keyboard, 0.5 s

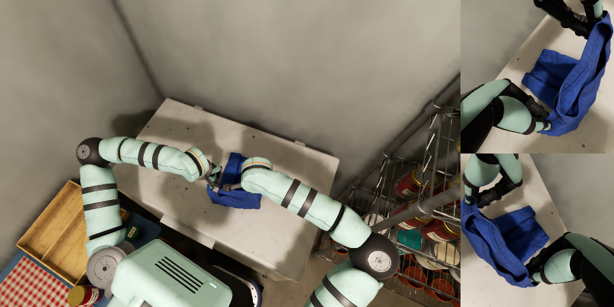R 9 735 259, -3 94 -34, 7 34 94, 0, tips 12 34 106, 19 43 106, 3 44 106. L -121 755 295, -17 94 -30, -44 -34 -83, 0, tips 13 -30 106, 18 -42 106, 4 -44 106. Base. Camera 966, -7 88 48, 100 8 0

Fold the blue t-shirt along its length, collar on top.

R> d13 f6 w41 k1 e1 j1 L> d12 f6 w39 k2 q3 j1 x1
